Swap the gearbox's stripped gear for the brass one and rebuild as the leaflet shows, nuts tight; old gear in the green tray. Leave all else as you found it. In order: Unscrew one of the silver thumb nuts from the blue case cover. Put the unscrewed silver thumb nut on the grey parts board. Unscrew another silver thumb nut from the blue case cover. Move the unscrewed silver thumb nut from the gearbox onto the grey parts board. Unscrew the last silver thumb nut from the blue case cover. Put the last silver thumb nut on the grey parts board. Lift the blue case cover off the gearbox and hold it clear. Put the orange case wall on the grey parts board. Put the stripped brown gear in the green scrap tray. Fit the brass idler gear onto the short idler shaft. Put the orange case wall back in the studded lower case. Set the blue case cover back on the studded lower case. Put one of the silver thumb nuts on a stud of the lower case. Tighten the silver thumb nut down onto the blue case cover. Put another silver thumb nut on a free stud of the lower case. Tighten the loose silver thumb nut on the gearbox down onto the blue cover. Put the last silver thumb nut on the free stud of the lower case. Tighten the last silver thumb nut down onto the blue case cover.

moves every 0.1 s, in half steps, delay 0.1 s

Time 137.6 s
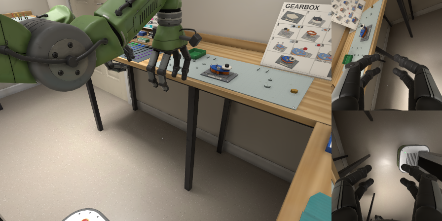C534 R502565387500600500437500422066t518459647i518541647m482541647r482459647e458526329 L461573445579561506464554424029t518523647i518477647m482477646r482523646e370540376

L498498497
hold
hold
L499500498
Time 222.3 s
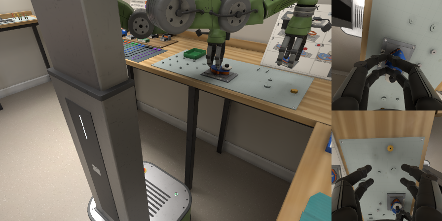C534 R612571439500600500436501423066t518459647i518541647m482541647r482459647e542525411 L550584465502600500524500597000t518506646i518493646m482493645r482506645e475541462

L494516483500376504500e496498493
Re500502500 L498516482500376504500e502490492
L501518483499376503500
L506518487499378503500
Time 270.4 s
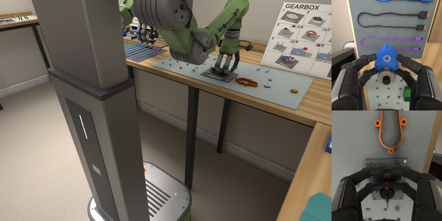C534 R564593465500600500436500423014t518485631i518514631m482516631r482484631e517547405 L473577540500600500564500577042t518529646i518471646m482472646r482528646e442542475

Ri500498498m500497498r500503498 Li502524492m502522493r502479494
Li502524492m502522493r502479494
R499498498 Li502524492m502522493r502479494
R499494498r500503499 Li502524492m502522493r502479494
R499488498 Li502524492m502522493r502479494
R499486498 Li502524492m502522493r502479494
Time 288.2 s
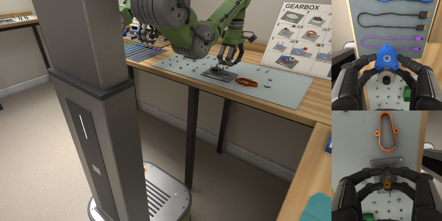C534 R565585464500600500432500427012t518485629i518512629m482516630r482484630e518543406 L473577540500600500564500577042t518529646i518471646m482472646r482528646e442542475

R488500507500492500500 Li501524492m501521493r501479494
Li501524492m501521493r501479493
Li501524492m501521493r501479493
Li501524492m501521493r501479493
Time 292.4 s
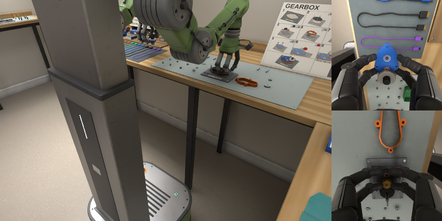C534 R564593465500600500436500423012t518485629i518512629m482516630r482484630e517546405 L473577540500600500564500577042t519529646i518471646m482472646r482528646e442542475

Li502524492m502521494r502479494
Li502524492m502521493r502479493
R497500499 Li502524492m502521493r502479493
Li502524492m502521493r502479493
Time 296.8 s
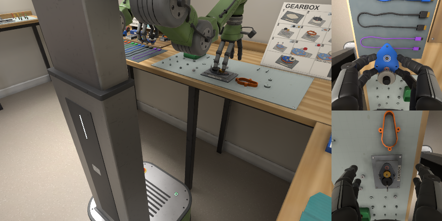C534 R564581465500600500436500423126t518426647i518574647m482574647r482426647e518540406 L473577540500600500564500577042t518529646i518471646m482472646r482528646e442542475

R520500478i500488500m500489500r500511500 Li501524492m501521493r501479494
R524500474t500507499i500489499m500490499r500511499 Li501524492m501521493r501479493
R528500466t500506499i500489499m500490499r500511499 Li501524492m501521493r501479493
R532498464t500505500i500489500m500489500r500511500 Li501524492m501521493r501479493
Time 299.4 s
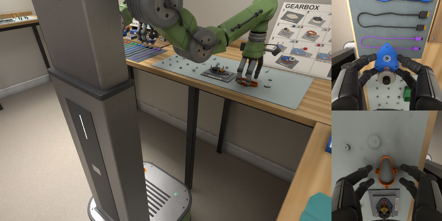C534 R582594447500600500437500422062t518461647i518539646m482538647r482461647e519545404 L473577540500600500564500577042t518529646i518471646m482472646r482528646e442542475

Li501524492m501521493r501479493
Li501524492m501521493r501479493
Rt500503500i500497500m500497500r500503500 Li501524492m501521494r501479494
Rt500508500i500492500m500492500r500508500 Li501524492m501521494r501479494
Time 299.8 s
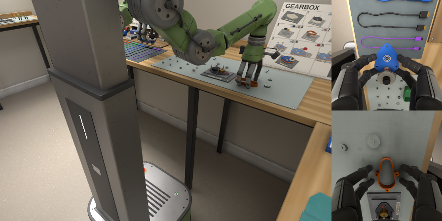C534 R582595447500600500437500422062t518461647i518539646m482538646r482461647e519546403 L473577540500600500564500577042t518529646i518471646m482472646r482528646e442542475

Rt500512500i500488500m500488500r500512500 Li501524492m501521493r501479494
Rt500512500i500488500m500488500r500512500 Li501524492m501521493r501479494
Rt500512500i500488500m500488500r500512500 Li501524492m501521493r501479493
Rt500501500i500499500m500498500r500502500 Li501524492m501521493r501479493
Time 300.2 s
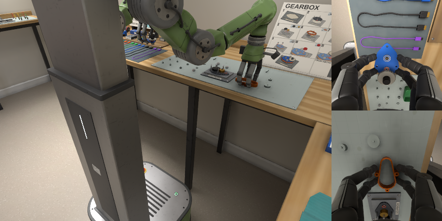C534 R581595447500600500437500422035t518475647i518526646m482530647r482471647e519546403 L473577540500600500564500577042t518529646i518471646m482472646r482528646e442542475

Rt500501499i500497499m500493498r500506498 Li501524492m501521493r501479493
Rt500504497i500493497m500487496r500512496 Li501524492m501521494r501479494
Rt500509497i500487496m500482495r500518495
Rr500517495
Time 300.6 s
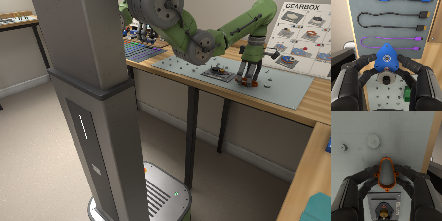C534 R581595447500600500437500422029t518478645i518522645m482529646r482471646e519546403 L473577540500600500564500577042t518529646i518471646m482472646r482528646e442542475

Rr500517495
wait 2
R499492498
R499482498
R499470498t500502499i500497499m500488497r500512497
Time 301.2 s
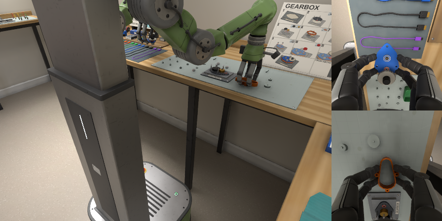C534 R581594447500600500437500422027t518478645i518521645m482529646r482472646e519545403 L473577540500600500564500577042t518529646i518471646m482472646r482528646e442542475

R498460501
R489446509
R477440519i500496499
R458454538t500503499i500495499m500487497
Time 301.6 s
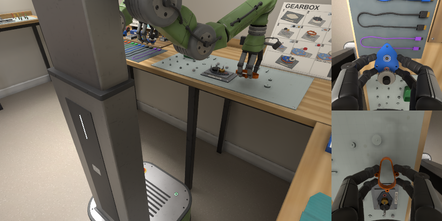C534 R579583449500600501437501422029t518478645i518522645m482529646r482472646e519541404 L473577540500600500564500577042t518529646i518471646m482472646r482528646e442542475

R439474557498502501500t500504499i500493498m500485496r500514496
R429490565t500505499i500492498m500484496r500516496
R431498564t500506498i500491497m500483495r500517495
R440504556e495498508
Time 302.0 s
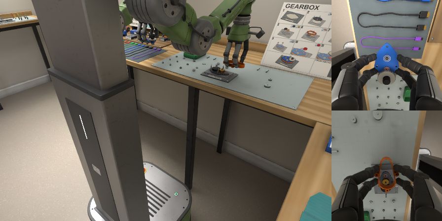C534 R566580462501600499437500423028t518478645i518522645m482529646r482472646e518540406 L473577540500600500564500577042t518529646i518471646m482472646r482528646e442542475

R450508545e497500507
R467514527e499506506
R482516516t500504499i500494498m500485496r500515496
R491512505t500502499i500496499m500487497r500513497
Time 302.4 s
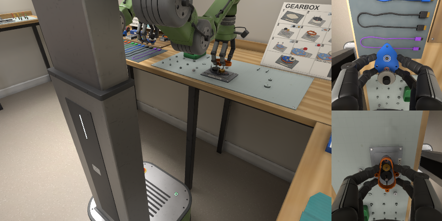C534 R558583469500600499437499423027t518478645i518521645m482528646r482472646e518541407 L473577540500600500564500577042t518529646i518471646m482472646r482528646e442542475

Ri500497499m500488497r500512497
R501498497503502501500
hold
hold
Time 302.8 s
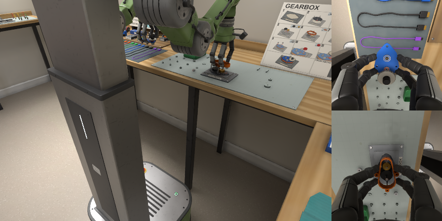C534 R558584469500600500436500423028t518478645i518522645m482529646r482472646e517541407 L473577540500600500564500577042t518529646i518471646m482472646r482528646e442542475

R499500498
hold
Rt500502500
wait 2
R499502498t500503499
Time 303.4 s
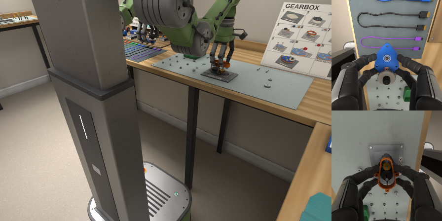C534 R558584469500600500436500423029t518477645i518522645m482529646r482472646e517541407 L473577540500600500564500577042t518529646i518471646m482472646r482528646e442542475

R499504498501500502500
hold
R501502497
R499504498
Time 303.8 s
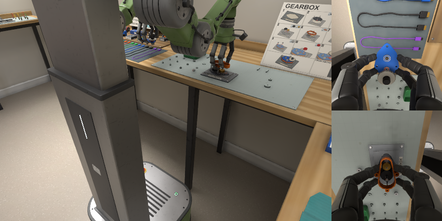C534 R558584469499600501436500423028t518478645i518522645m482529646r482472646e517542407 L473577540500600500564500577042t518529646i518471646m482472646r482528646e442542475

R499504498
R499504498
R499504498
R499504498
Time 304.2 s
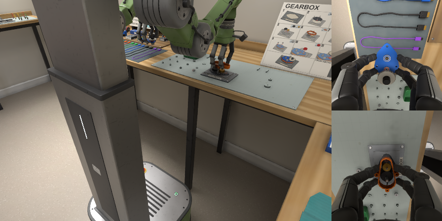C534 R558586469499600501436500423028t518478645i518522645m482529646r482472646e517542407 L473577540500600500564500577042t518529646i518471646m482472646r482528646e442542475

hold
hold
hold
R499504498
R499508498
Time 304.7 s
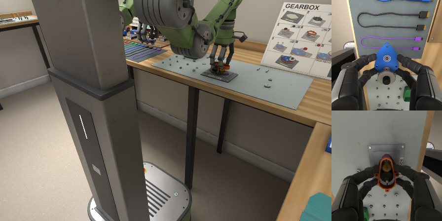C534 R558586469499600501436500423028t518478645i518522645m482529646r482472646e517543406 L473577540500600500564500577042t518529646i518471646m482472646r482528646e442542475

R499510498
R499510498
R499510498
R499510498
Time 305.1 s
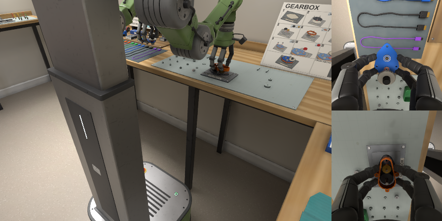C534 R558589469499600501436500423028t518478645i518522645m482529646r482472646e517544406 L473577540500600500564500577042t518529646i518471646m482472646r482528646e442542475

R499510498
R499508498
R499508498
R499506498
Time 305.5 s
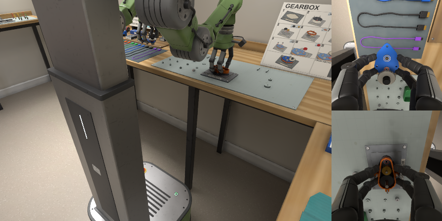C534 R558591470499600501436500423028t518478645i518522645m482529646r482472646e517545406 L473577540500600500564500577042t518529646i518471646m482472646r482528646e442542475

hold
R499500498
hold
hold
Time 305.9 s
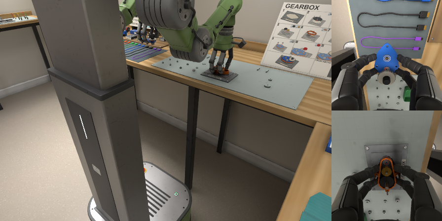C534 R558592470499600501436500423028t518478645i518522645m482529646r482472646e517545406 L473577540500600500564500577042t518529646i518471646m482472646r482528646e442542475

Rt500501500i500498500m500494499r500506499 L514498484
R499496498t500500501i500499500m500499500r500501500 L533498470e502494487
R501478497t500499500i500501500m500501500r500499500 L550498455
R501458497t500498500i500502500m500501500r500498500 L561500446
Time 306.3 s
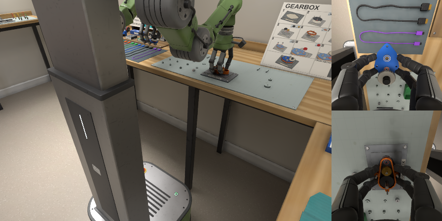C534 R558590470499600501436500423030t518477646i518523645m482530646r482470647e517544406 L480577534500600500564500577042t518529646i518471646m482472646r482528646e442541472

R508438490t500498500i500503500m500502500r500498500 L570500438
R519428481t500497500i500503500m500503500r500497500 L575498435
R542444462t500490501i500510501m500508500r500492500 L577498434
R564468444t500488501i500512501 L578498433
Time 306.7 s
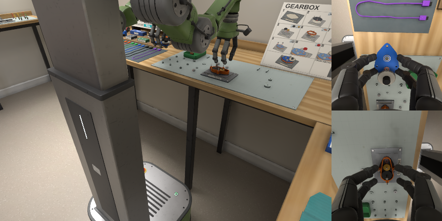C534 R563577465499600501436500423039t518472646i518527645m482533646r482467647e518537406 L496577521500600500564500577042t518529646i518471646m482472646r482528646e444540470

R575486435m500505500r500495500 L580498432
R578496433499500498500t500495500 L580498432
R580500432i500503500 L578498433
R581498433 L577498434
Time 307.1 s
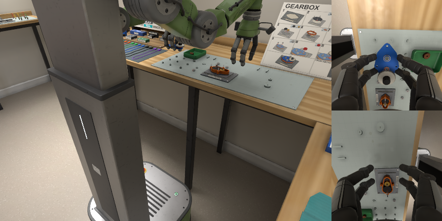C534 R577575453499600501436500423058t518463647i518536646m482538646r482462647e520535406 L511577508499600500564500577042t518529646i518471646m482472646r482528646e448538469

R578498433 L577498434
R575500435 L578498433
R568500442 L577498434
R558498450498500497500 L577496434
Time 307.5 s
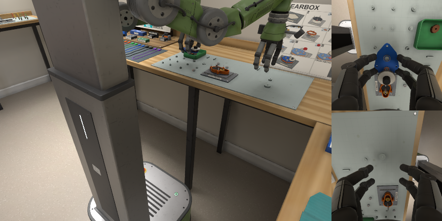C534 R594575439499600501436500423059t518462647i518538646m482538646r482462647e527533406 L528577494499600500564500577042t518529646i518471646m482472646r482528646e457536469

R544498461 L577498434
R530498472 L577496434
R513498487 L575496435
R502498496 L570498438
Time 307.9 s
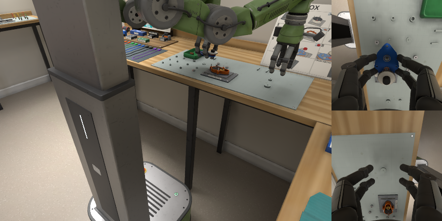C534 R604575432500600500436500423059t518462647i518538646m482538646r482462647e533532406 L548577478499600500564501577042t518529646i518471646m482472646r482528646e473532466

L557508448
L542516462
L523522481
L507524496
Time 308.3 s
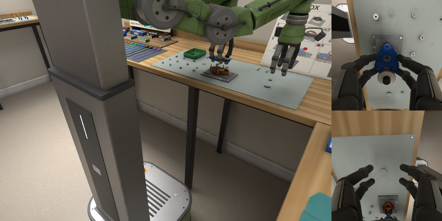C534 R604576432500600500436500423059t518462647i518538646m482538646r482462647e533532406 L558581469499600500564501577042t518529646i518471646m482472646r482528646e482530464

L497516502
hold
hold
hold
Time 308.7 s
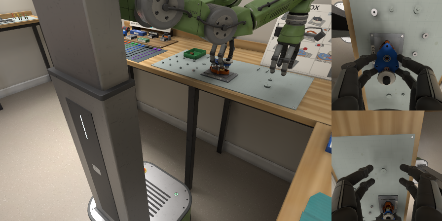C534 R604575432500600500436500423059t518462647i518538646m482538646r482462647e533532406 L558583470500600500564500577042t518529646i518471646m482472646r482528646e481532464

R497498499
hold
R496498500
R494498501 L497498502
hold
L496498500
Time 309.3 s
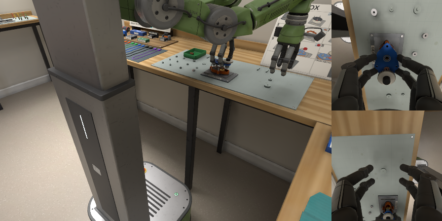C534 R603575432500600500436500423059t518462647i518538646m482538646r482462647e533532406 L558583470500600500564500577042t518529646i518471646m482472646r482528646e481532464

hold
hold
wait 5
L497502499502500499500
L496506498502500496500
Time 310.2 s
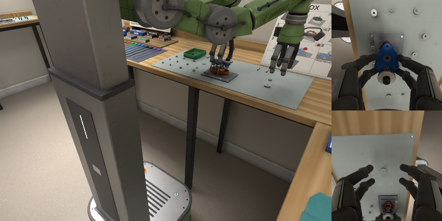C534 R603575432500600500436500423059t518462647i518538646m482538646r482462647e533532406 L558583470500600500564500577042t518529646i518471646m482472646r482528646e481532464

L494508499
L496508500
L498504501
L497502499
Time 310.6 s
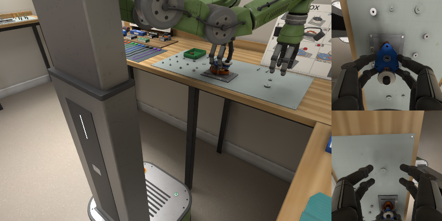C534 R603575432500600500436500423059t518462647i518538646m482538646r482462647e533532406 L557585470501600501564499577042t518529646i518471646m482472646r482528646e480533464

L497502499
L497502499
L497502499
L497502499
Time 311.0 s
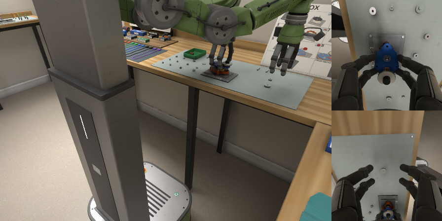C534 R603575432500600500436500423059t518462647i518538646m482538646r482462647e533532406 L557586470502600501564499577042t518529646i518471646m482472646r482528646e480534464

L497502499
L497502499
L497502499
L497502499
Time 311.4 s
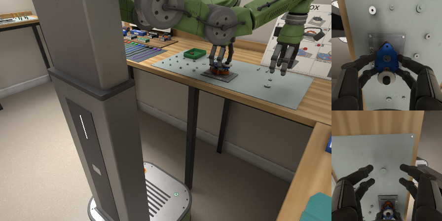C534 R603575432500600500436500423059t518462647i518538646m482538646r482462647e533532406 L557587470501600501564499577042t518529646i518471646m482472646r482528646e480534464

hold
hold
hold
L497502499
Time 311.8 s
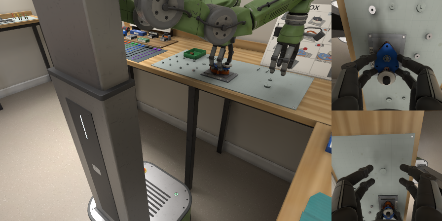C534 R603575432500600500436500423059t518462647i518538646m482538646r482462647e533532406 L557587470502600501564499577042t518529646i518471646m482472646r482528646e480534464

L497504499
L497504499
L498502501
L498502501
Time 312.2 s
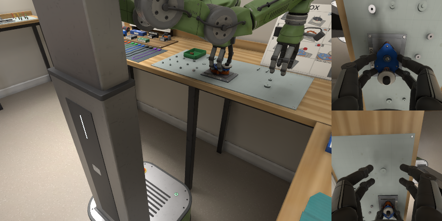C534 R603575432500600500436500423059t518462647i518538646m482538646r482462647e533532406 L557588470502600501564499577042t518529646i518471646m482472646r482528646e480535464

L497502499
L496502500
L496502500
L497502499
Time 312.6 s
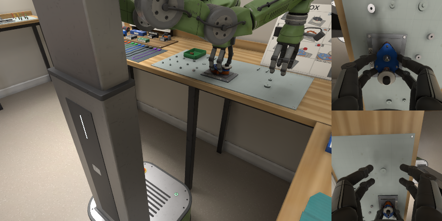C534 R603575432500600500436500423059t518462647i518538646m482538646r482462647e533532406 L557589470502600501564499577042t518529646i518471646m482472646r482528646e480535464

L497502499
Le503478501
hold
L497498499
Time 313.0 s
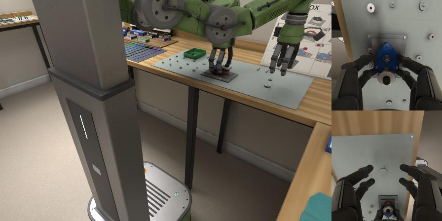C534 R603575432500600500436500423059t518462647i518538646m482538646r482462647e533532406 L557590470501600501564499577042t518529646i518471646m482472646r482528646e480535464

hold
Lt500487497i500518495m500517496r500484496
Lt500496499i500506499m500506499r500494499
Lt500501500i500499500m500499500r500501500
Lt500501500i500499500m500499500r500501500
Lt500502500i500499500m500499500r500501500
Lt500502500i500498500m500498500r500502500
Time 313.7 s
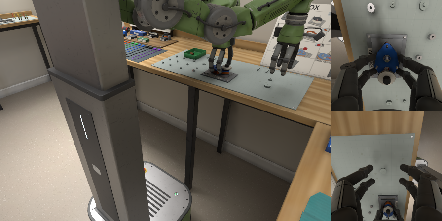C534 R603575432500600500436500423059t518462647i518538646m482538646r482462647e533532406 L557590470502600501564499577047t518532646i518468646m482469646r482531646e480535464

Lt500506500i500495500m500494500r500506500
Lt500506500i500493500m500492500r500508500
Li500495500m500494500r500506500
hold
hold
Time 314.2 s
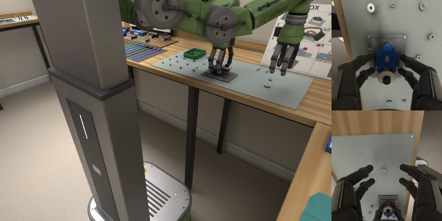C534 R603575432500600500436500423059t518462647i518538646m482538646r482462647e533532406 L557590470502600501564499577059t518538646i518462646m482462646r482538646e480535464

L497492499
L497482499499500503500
L497476499
L498472501500496500500t500497500i500503500m500503500r500497500
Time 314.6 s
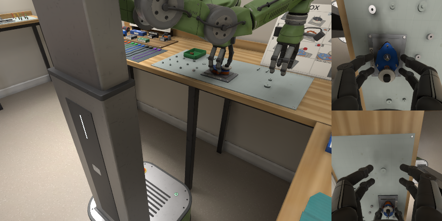C534 R603575432500600500436500423059t518462647i518538646m482538646r482462647e533532406 L557587470500600500564499577059t518538646i518462646m482462646r482538646e480533464

L501464506500472500500t500492500i500508500m500508500r500492500
L508458514498444501500t500488500i500512500m500512500r500488500
L519462526500418500500t500488500i500512500m500512500r500488500
L527476540500402500500t500488500i500512500m500512500r500488500
